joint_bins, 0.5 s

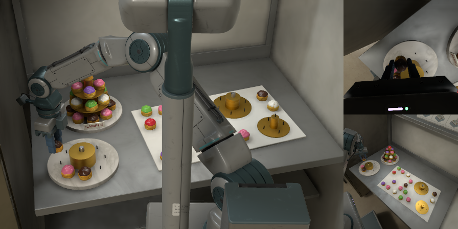R joints -38 51 30 79 -28 57 -1, 402 504 93, 0 0 -100, 96 -26 0, 32. Torso joints 537. Camera -719 163 1068, 79 0 -61, 0 -100 1

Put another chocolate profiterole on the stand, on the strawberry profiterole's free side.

127 137 123 136 123 112 132 66 128
